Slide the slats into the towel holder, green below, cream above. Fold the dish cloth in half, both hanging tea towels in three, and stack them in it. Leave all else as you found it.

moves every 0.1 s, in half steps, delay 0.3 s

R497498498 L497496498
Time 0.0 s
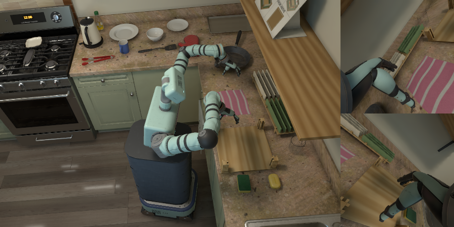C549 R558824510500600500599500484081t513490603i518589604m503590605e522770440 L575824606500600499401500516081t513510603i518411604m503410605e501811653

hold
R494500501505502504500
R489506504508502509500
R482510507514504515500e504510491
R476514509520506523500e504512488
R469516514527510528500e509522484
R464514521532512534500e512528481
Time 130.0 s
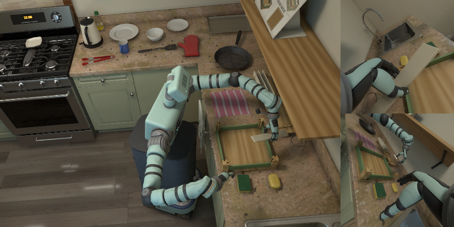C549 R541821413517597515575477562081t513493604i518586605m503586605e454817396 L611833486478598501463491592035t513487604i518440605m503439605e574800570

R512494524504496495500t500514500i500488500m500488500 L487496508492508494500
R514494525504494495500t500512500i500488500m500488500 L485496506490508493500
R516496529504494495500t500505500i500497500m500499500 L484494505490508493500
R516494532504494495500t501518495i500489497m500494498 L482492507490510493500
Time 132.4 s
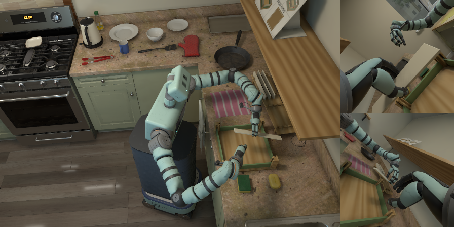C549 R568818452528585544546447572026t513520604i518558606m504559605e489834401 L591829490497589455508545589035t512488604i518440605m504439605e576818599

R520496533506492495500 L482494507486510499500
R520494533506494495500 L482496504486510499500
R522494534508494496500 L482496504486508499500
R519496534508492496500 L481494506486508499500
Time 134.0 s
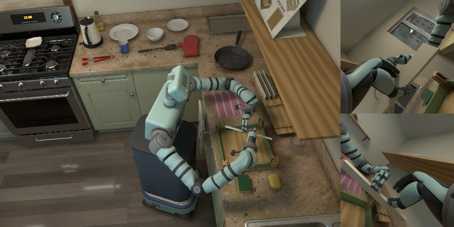C549 R585815477526572564526431567026t513520604i518558606m504559605e512841418 L579827493485567427525574563035t514488604i518440605m504440605e572841603

hold
hold
L497496500
L498496499
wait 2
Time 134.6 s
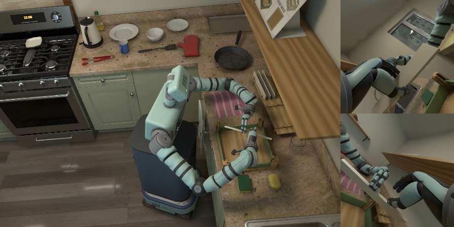C549 R585815478525572565526431567026t513520604i518558606m504559605e513841418 L578827493485566427526574562035t514488604i518440605m504440605e572841603

hold
R498498503
R497502508
R498504509497500500500
R498504509
R498504509499502502500
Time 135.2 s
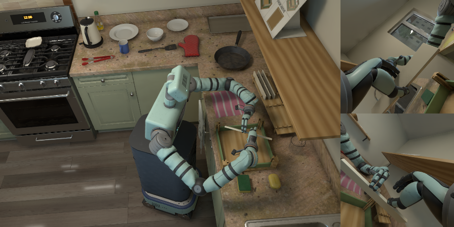C549 R585815478525572565526431567026t513520604i518558606m504559605e513841418 L578827493485566427526574562035t514488604i518440605m504440605e572841603

R497506508498502503500
R497506508
R497506510497500500500
R498506509
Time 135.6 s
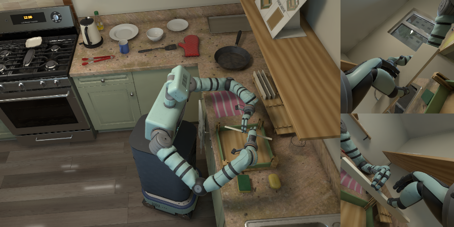C549 R586817480525573563527432568026t513520604i518558606m504559605e513842419 L578827493485566427526574562035t514488604i518440605m504440605e572841603

R500504507498502499500
R500504507
R498504509499500502500
R498506509
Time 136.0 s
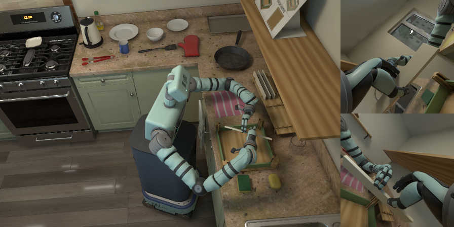C549 R586819482524574562528433569026t513520604i518558606m504559605e513842419 L578827493485566427526574562035t514488604i518440605m504440605e572841603

R500506507
R500506507
R501506508
R501504508
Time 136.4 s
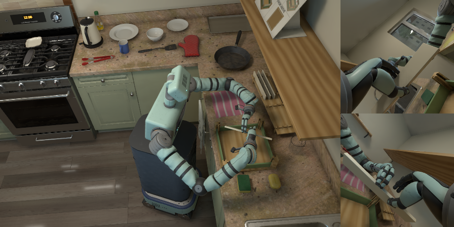C549 R586821483524575561529434569026t513520604i518558606m504559605e513843420 L578827493485566427526574562035t514488604i518440605m504440605e572841603

R500504507
R500506507
R500506507
R500506507
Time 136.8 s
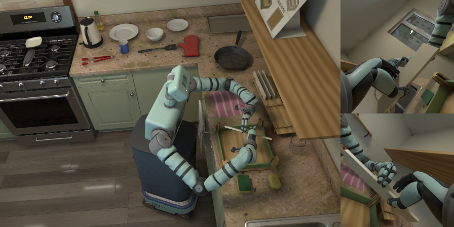C549 R587823485525575561529434569026t513520604i518558606m504559605e514844420 L578827493485566427526574562035t514488604i518440605m504440605e572841603

R500506507
R500504507
R499500504
hold
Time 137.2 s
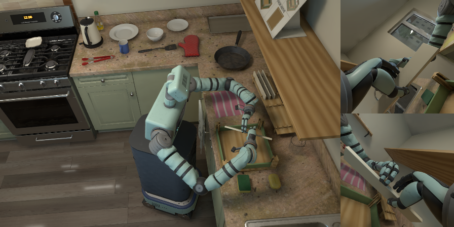C549 R587825486524575561529434569026t513520604i518558606m504559605e514845421 L578827493485566427526574562035t514488604i518440605m504440605e572841603

hold
R493496502498502499500
R490498503t500503500i500496500m500497500
Rt500505500i500494500m500495500
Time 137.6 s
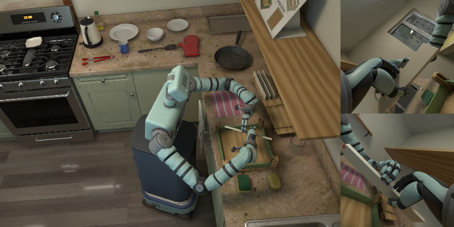C549 R588826487524575561529434569026t513520604i518558606m504559605e514846422 L578827493485566427526574562035t514488604i518440605m504440605e572841603

R496496499t500505500i500494500m500495500
Rt500505500i500493500m500495500
Rt500504500i500493500m500495500
Rt500504500i500493500m500495500
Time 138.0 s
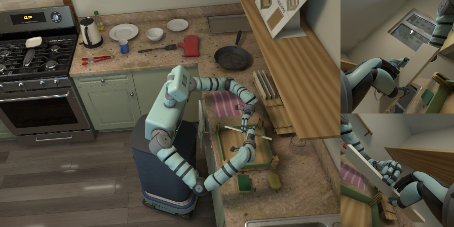C549 R587826487525575560529434570021t513522605i518555606m504556605e513846421 L578827493485566427526574562035t514488604i518440605m504440605e572841603

Rt500504500i500493500m500494500
Rt500505500m500494500
Rt499500500i500498499m500494500
Rt500504499i499495498m500499499 Lt499485498i500508499
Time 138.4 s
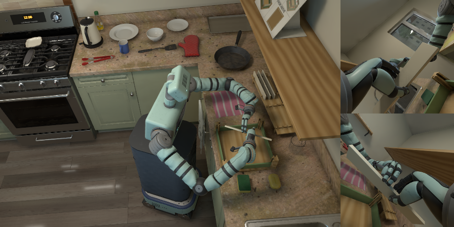C549 R587826487525575561529434570008t513528605i518547606m504549606e513846421 L578827493485566427526574562035t514488604i518440605m504440605e572841603

Rt500510497i499492497m500499498
Rt501515495i499489496m500498498
Rt501516494i499488496m500497498
Rm500496498
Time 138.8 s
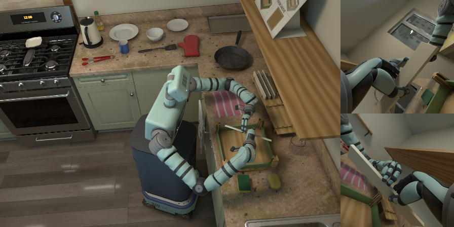C549 R587826487525575561529434570005t513528605i518545606m503545606e513846421 L578827493485566427526574562035t514488605i518440605m504440605e572841603

Rt501514495i498488495 L497496500
hold
hold
Lt500492499i500504499m500503499
Lt500500499i500501500m500501500
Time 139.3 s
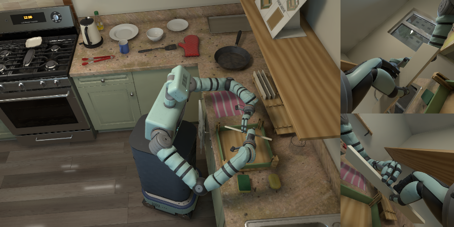C549 R587826487525575561529434570003t513529605i519545606m503546605e513846421 L578827493485566427526574562035t513488605i518440606m504440605e572841603

Lt500501500i500499500m500499500
Lt500501500i500498500m500498500
Lt500501500i500497500m500497500
Lt500502500i500497500m500497500
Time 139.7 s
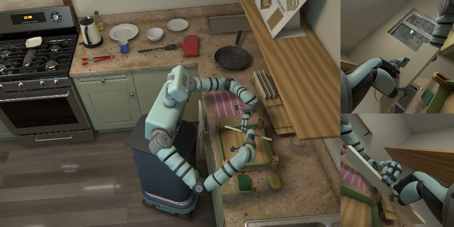C549 R587826487525575561529434570003t513529605i519545606m503546605e513846421 L578827493485566427526574562037t513490604i518440606m504440605e572841603

Lt500507500i500489500m500490500
Lt500505500m500490500
L497498500t499502500m500493500
Lt499499500
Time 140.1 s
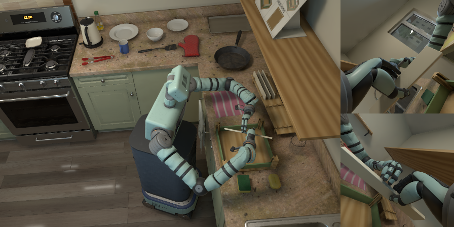C549 R587826487525575561529434570003t512529605i519544606m503546605e513846421 L578827493485566427526574562043t513492604i518436606m504436605e572841603

hold
Lt500499500
Rt503515495
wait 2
L498492506
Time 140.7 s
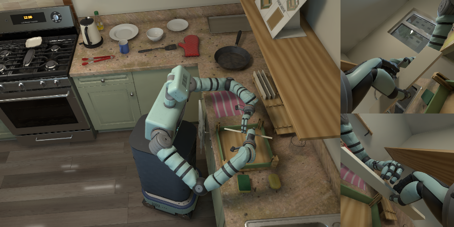C549 R587826487525575561529434570003t512529605i519544606m503546605e513846421 L578827493485566427526574562054t513494604i518427606m504428605e572841603

L500488510
L501484516
L500478520
L500476523
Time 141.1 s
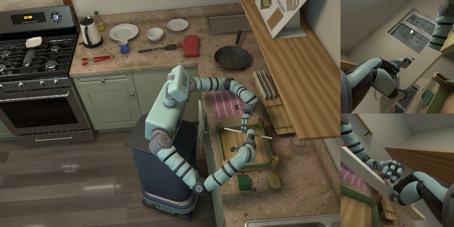C549 R587826487525575561529434570003t513529605i519544606m503546605e513846421 L578826494485566427526574562054t513494604i518427606m504428605e572841603

L502474527
L502476524
L502478521
L501482516
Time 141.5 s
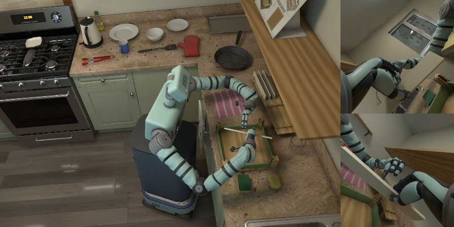C549 R587826487525575561529434570003t513529605i519544606m503546605e513846421 L579823497485566427526574562054t513494604i518427606m504428605e571839606

L499486512
Le500494503
L499496502
hold
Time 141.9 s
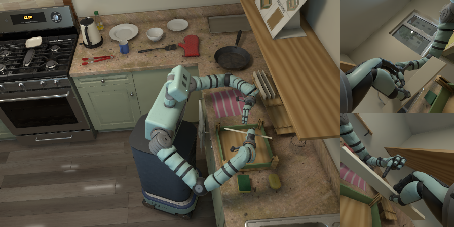C549 R587826487525575561529434570003t513529605i519544606m503546605e513846421 L580818502485566427526574562054t513494604i518427606m504428605e571837609

hold
R499498502500502500500 L496498505t500497500i500502500m500503500
R500498503500504500500 L494498508500498500500t500491500i500507500m500508500
R500496503497504500500 L494496511501496498500t500488500i500511500m500512500
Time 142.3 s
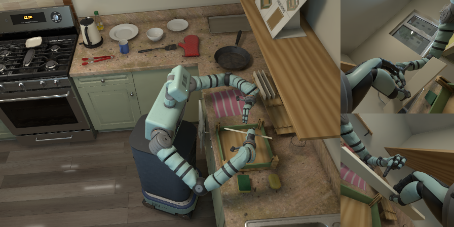C549 R587826487525575561529434570003t513529605i519544606m503546605e513846421 L580818503485566427526574562054t513494604i518427606m504428605e571836610

R502496501497506500500 L495496516503496500500t500488500i500511500m500512500
R503498502496506502500 L494496521503494500500t500490500i500513500m500512500
R505500504496508502500 L495496524506492499500t500491500i500506500m500506500
R506498502496510502500t504515494i498488495 L494498528506492499500t500497500i500506500m500504500
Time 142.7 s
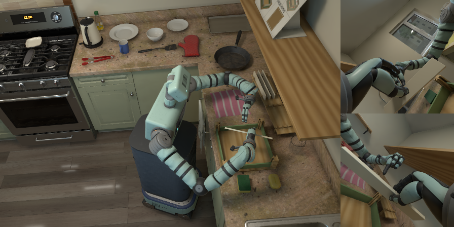C549 R587826487527576559531435570003t513529605i519544606m503546605e513846421 L580818505487567427525574563036t513485605i518436606m504437606e570836612

R508498503493512502500 L492498531506490499500t500496500
R509498504492512504500 L491496536508490499500t500498499i500505499m500503499
R509498504492514504500 L491498538508488499500t500499500i500501500m500501500
R512500504492516504500 L492498544508486499500t500499500e470468550
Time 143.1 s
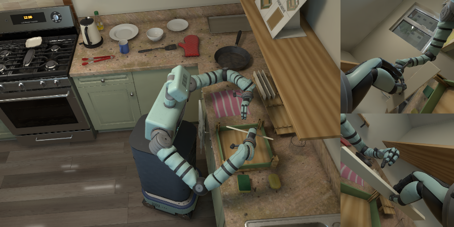C549 R589827488529579554537438569003t513529604i519544606m503546605e514844420 L579818511491569429521571567019t513477605i518445606m504446606e567833618

R512498504494518505500 L490496547510486500500i500499500e465460549
R512498507494518505500 L490498547510486500500
R512498507492516504500 L490498547510486500500
R512500504491516506500 L491498548509486502500
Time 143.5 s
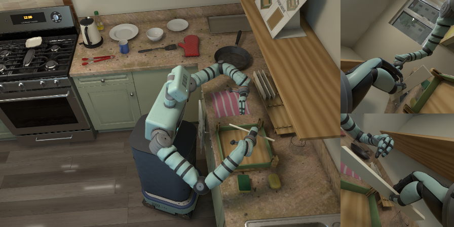C549 R593827489532583546547444568003t513529604i519544606m503546605e515840420 L578818520499574433514567573015t513475604i518447606m504447606e561827629

R512500504492518507500 L491496548509484502500
R514500505494518505500 L491496546512484501500
R515498504494518505500 L490498547512486501500
R513498502494518508500 L490498547509486502500e444462528
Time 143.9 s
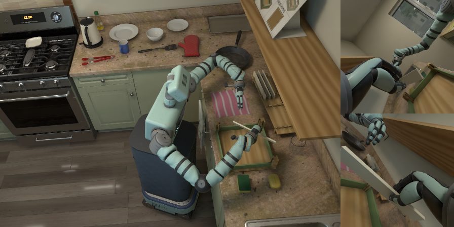C549 R596828490533587537558450564003t513529604i519544606m503546605e516836420 L577818531506578438505562579015t513474604i518447605m504447606e551818640

R512498504494518508500 L490498547509484502500e446476525
R514498505494516508500 L488500546510486503500e456496522
R514500505492516507500 L488498546509486504500
R514500505495518506500 L491498548509484504500
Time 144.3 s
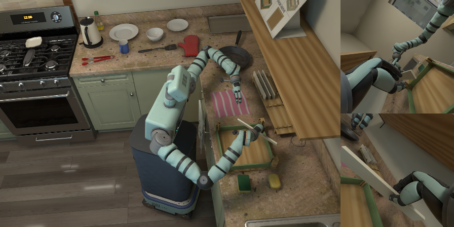C549 R600829490533590528569457558003t513529604i519544606m503546605e519831421 L576818542512583445494556583015t513474604i518447605m504447606e538808647

R514500505495518506500 L493498550510484503500
R515500504494518508500 L491498546510484503500
R515498504494518508500 L490498543509484504500
R512498504496516509500 L492498537509482504500
